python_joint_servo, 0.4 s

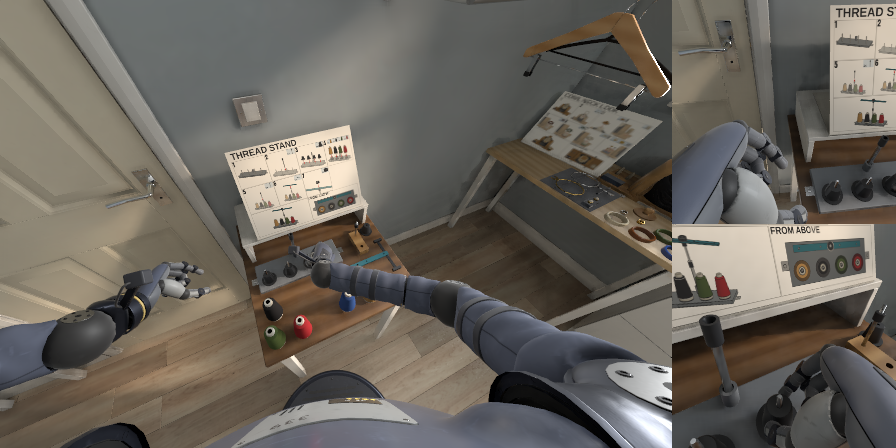R joints 36 12 -78 77 -9 -60 124, 555 41 62, 27 45 -85, 87 -50 1, 14, tips 15 27 124, 15 67 125, 6 45 62, -10 42 56, -22 41 51. L joints -14 100 -30 142 -5 -42 147, 391 286 271, 28 -50 -82, -87 -50 1, 27, tips 15 -18 124, 15 -76 125, 6 -43 74, -10 -40 66, -21 -40 59. Torso joints 800. Base. Camera 127 -8 766, 63 -7 -77, -10 -99 0
right.servo_j([0.637, 0.202, -1.361, 1.342, -0.158, -1.053, 2.163])
right.gripper.move(0.014)
right.move_thumb(0.015, 0.027, 0.124)
right.move_index(0.015, 0.067, 0.125)
right.move_middle(0.006, 0.045, 0.062)
right.move_ring(-0.010, 0.042, 0.056)
right.move_little(-0.022, 0.041, 0.051)
left.servo_j([-0.236, 1.748, -0.524, 2.479, -0.092, -0.729, 2.570])
left.gripper.move(0.027)
left.move_thumb(0.015, -0.018, 0.124)
left.move_index(0.015, -0.076, 0.125)
left.move_middle(0.006, -0.043, 0.074)
left.move_ring(-0.010, -0.040, 0.066)
left.move_little(-0.021, -0.040, 0.059)
torso.move(0.800)
base.move(0.000, 0.000, 0.000)

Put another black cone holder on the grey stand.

right.servo_j([0.629, 0.192, -1.365, 1.309, -0.174, -1.031, 2.179])
right.gripper.move(0.000)
right.move_thumb(0.016, 0.038, 0.121)
right.move_index(0.016, 0.057, 0.123)
right.move_ring(-0.010, 0.042, 0.057)
right.move_little(-0.021, 0.040, 0.052)
left.servo_j([-0.236, 1.748, -0.525, 2.479, -0.094, -0.729, 2.571])
left.move_thumb(0.015, -0.017, 0.124)
left.move_index(0.015, -0.075, 0.125)
left.move_little(-0.022, -0.040, 0.059)
